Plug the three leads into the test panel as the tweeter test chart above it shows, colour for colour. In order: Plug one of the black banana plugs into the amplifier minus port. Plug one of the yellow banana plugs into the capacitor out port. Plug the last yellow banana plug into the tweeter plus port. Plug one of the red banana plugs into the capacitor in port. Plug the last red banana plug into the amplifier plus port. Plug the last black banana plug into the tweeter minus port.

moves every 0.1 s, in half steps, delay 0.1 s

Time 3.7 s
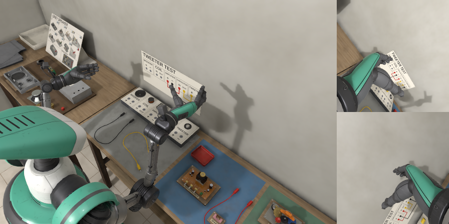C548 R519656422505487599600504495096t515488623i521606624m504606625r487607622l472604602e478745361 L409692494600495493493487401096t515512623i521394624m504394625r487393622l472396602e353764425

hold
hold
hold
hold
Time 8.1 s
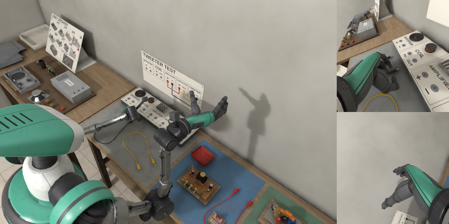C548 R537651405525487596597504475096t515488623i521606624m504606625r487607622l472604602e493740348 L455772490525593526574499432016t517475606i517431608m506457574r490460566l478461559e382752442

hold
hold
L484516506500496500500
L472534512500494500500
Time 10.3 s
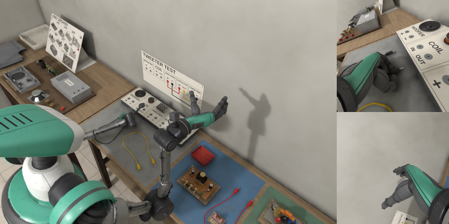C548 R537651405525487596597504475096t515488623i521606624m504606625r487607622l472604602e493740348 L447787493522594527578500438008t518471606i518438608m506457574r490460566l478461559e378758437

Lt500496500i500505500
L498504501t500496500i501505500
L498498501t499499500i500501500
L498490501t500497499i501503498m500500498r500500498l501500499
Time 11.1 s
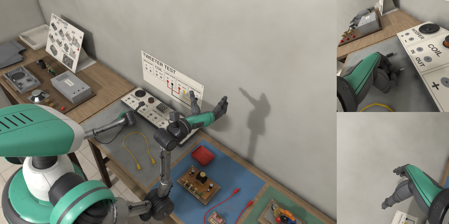C548 R537651405525487596597504475096t515488623i521606624m504606625r487607622l472604602e493740348 L447784493521594527578500437002t518467606i519444607m506457572r490460564l479461558e378757438

L502474499509526513500m500500497l500500498
L502470499508532516500m500500497r500500497l500499498e476488526
L504466499509536518500
L504466499511536517500t500498499i501504499m500499498r499499498l500499499
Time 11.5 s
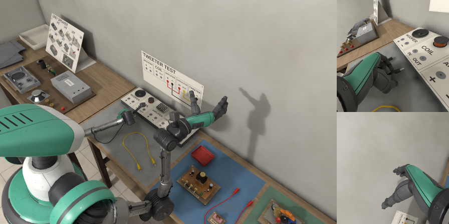C548 R537651405525487596597504475096t515488623i521606624m504606625r487607622l472604602e493740348 L447778493518594528566509426002t518467606i518443608m506456568r491460561l479460555e375756441

L506468498511536517500
L508470497511534517500
L511470498514534517500
L511470498514534517500t500497499i501504498r500499499
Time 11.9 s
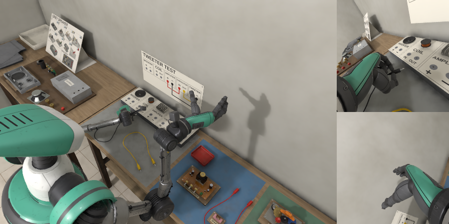C548 R537651405525487596597504475096t515488623i521606624m504606625r487607622l472604602e493740348 L448772493515594530546521414002t518467606i519443608m506456566r490459559l478459554e371753445

L511470498516536516500
L512472497516536516500
L512474497516534516500
L515476497516534516500e479478523
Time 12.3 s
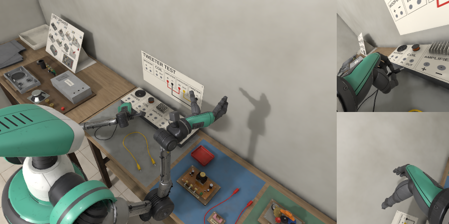C548 R537651405525487596597504475096t515488623i521606624m504606625r487607622l472604602e493740348 L450766493512592537521534408002t518467607i519444608m506455566r490459559l478459554e366750449

L517476496516534516500
L518476498517534515500
L518478498517532515500
L519478497518532517500
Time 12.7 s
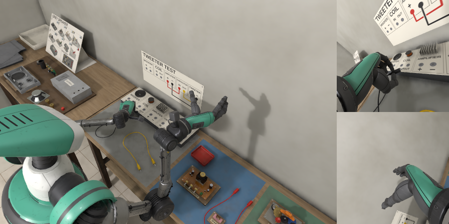C548 R537651405525487596597504475096t515488623i521606624m504606625r487607622l472604602e493740348 L454761492511588545491546412002t518467607i520444608m506455566r490459559l478459554e363746453

L521480496518532517500
L521482496520532516500
L522482497520532516500
L522484497521532517500
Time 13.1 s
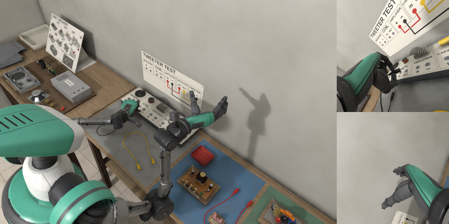C548 R537651405525487596597504475096t515488623i521606624m504606625r487607622l472604602e493740348 L458757492512583554466555423002t518467607i520444608m506455566r490459559l478459554e360743456

L525486498521532517500
L525488498523530516500
L527488497523530516500e493476514
L527490497523530516500
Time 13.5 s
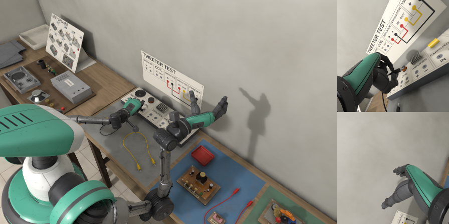C548 R537651405525487596597504475096t515488623i521606624m504606625r487607622l472604602e493740348 L464753492515576564444560442002t518467607i520444608m506455566r490459559l478459554e358739459

L528490498524530518500i500505498
L529494497522528519500i500504498
L531496499524526518500
L531498499525526519500
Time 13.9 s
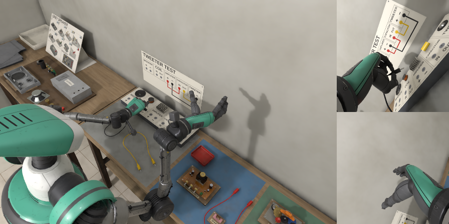C548 R537651405525487596597504475096t515488623i521606624m504606625r487607622l472604602e492740347 L469751492519568571429559462002t518467607i519444609m506455566r490459559l478459554e358735461

L531500499526526521500
L531500499526524521500l500500499
L531504499524522522500
L530504502526522524500
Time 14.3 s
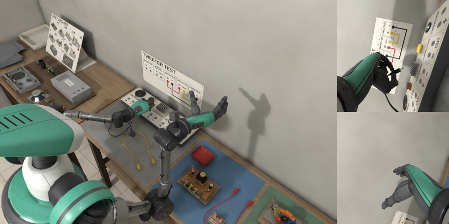C548 R537651405525487596597504475096t515488623i521606624m504606625r487607622l472604602e493740347 L476751492524556579415551489002t518467607i519444609m506455566r490459559l478459554e359733463

L530508502526520524500
L528510503525518527500t501497498e521480510
L527512504525516527500e524478511
L525514505524516529500
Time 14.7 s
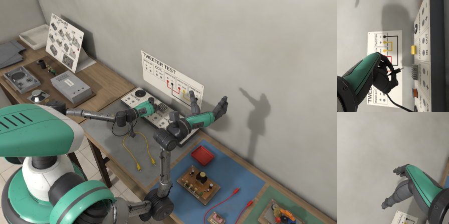C548 R537651405525487596597504475096t515488623i521606624m504606625r487607622l472604602e493740347 L482752493526546585407535509002t518466607i519444609m506455566r490458558l478459553e363730464

L523518506523514530500m500500499
L522518507521510532500
L516518506519506528500
L511514505513504523500
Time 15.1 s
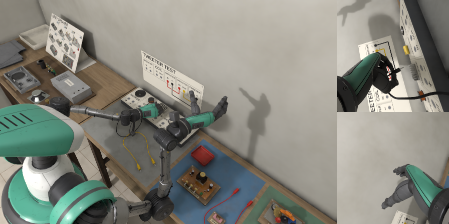C548 R537651405525487596597504475096t515488623i521606624m504606625r487607622l472604602e493740348 L487755494525537589403512522002t519466606i519444609m506455566r490458558l478459553e369726466

L504508502507502514500
hold
hold
Lt499498499
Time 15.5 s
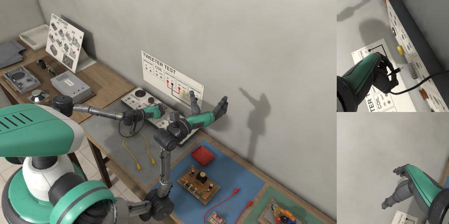C548 R537651405525487596597504475096t515488623i521606624m504606625r487607622l472604602e493740348 L489757495523534591403499524001t519466606i519444609m506455565r490458558l478459553e372724466

L500502500
L496514501
L489526502501500502500
L487532502502500503500
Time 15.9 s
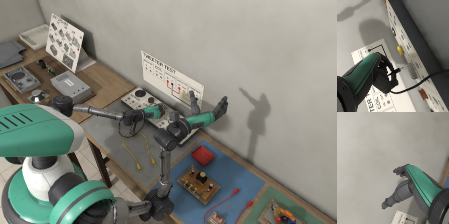C548 R537651405525487596597504475096t515488623i521606624m504606625r487607622l472604602e493740348 L489758495523534591403500524002t519466606i519444609m506455565r490458558l478459553e372725466

L488530503504502502500
L491524501
L496518501501500502500
L500514500
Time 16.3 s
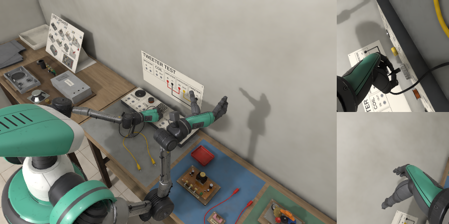C548 R537651405525487596597504475096t515488623i521606624m504606625r487607622l472604602e493740348 L486764495523533592403498525002t519466607i519444609m506455565r490458558l478459553e370727465

L500512500
L499510498
L499506498
L499506496
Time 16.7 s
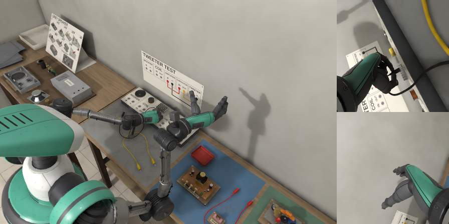C548 R537651405525487596597504475096t515488623i521606624m504606625r487607622l472604602e493740348 L486767495522533592403497525002t519466607i519444609m506455565r490458558l478459553e371728464

L499504491
hold
Lt501497499i501505497
Lt501496498i501506496
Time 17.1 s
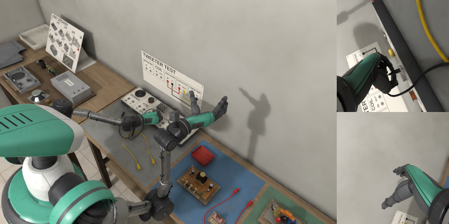C548 R537651405525487596597504475096t515488623i521606624m504606625r487607622l472604602e493740348 L486768494522533592403497525002t518466607i519444609m506455565r490458558l478459553e371729464

Lm500500499r500499499l501499499
Lt501492496i501509494
L498502501t502484491i503516489l501500500
L498502501499500498500t504476484i506522482
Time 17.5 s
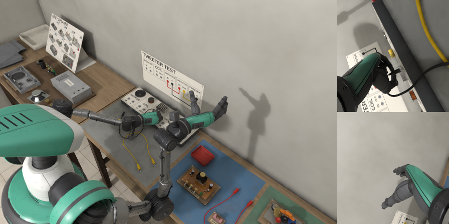C548 R537651405525487596597504475096t515488623i521606624m504606625r487607622l472604602e493740348 L486768494522533592403497525002t518466607i518444608m506455565r490458558l479459552e371729464

L498506501t504473481i506524479
L498510501499500498500i506525479m500500499r500500499l500499499
L497514499499500498500t504473481
L499516498499500498500r500499498e500502500
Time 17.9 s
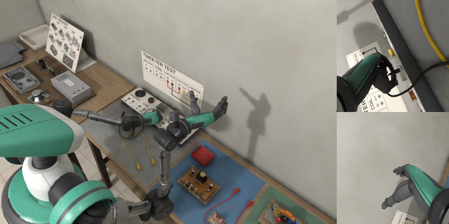C548 R537651405525487596597504475096t515488623i521606624m504606625r487607622l472604602e493740348 L486768495523533592403498525001t518466607i519444608m506456565r490458558l479459553e370729464

L499520498499500498500m500499499l500500499
L499518498
L498522497i507526477
L499524498
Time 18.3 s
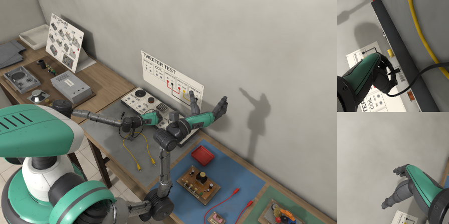C548 R536651405525487596597504475096t515488623i521606624m504606625r487607622l472604602e493740348 L486770495523532592403500525000t517465607i518444609m507455563r490457556l478458551e370730464

hold
hold
hold
hold
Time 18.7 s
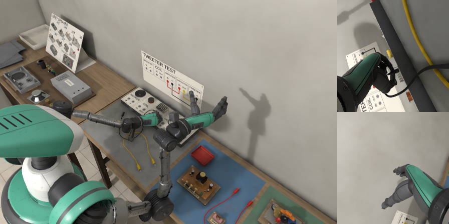C548 R536651405525487596597504475096t515488623i521606624m504606625r487607622l472604602e493740348 L486771495523532592403500525000t516464606i518443609m507455563r490457556l478458551e370731463

L501506497
L501500497
L501498497
L502496499
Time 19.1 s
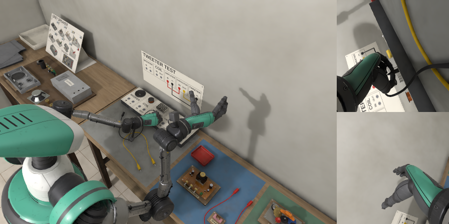C548 R536651405525487596597504475096t515488623i521606624m504606625r487607622l472604602e493740348 L485771495523533592403500525000t516464606i518443609m507455563r490457556l478458551e370731463

hold
L501498497
Lt506477485i507525479
Lt506475483i507527476
Lt505480488i506522483
Lt502493496i502508495
Lt500501500i500499500
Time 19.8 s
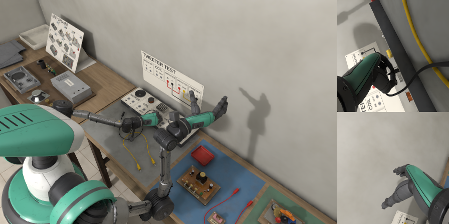C548 R537651405525487596597504475096t515488623i521606624m504606625r487607622l472604602e493740348 L486771495523533592403500525000t517465606i518444609m507455563r490457556l478458551e370730464

L501498497t500501500
Lt499502500i499497500
Lt500502500
Lt500506501i499493499m500501502r500501501l500501501
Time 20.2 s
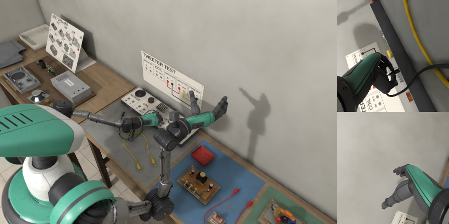C548 R537651405525487596597504475096t515488623i521606624m504606625r487607622l472604602e493740348 L486771494523533592403500525003t517467607i518442609m507455563r490457556l478458551e370730464

Lt500510501i499489499m500501505r500501502
Lt500507501i499491499m500500506r500502506l501502505
Lt500503499m500500506r500501504l500501504
Li500499499m500500505r500503504l501502504
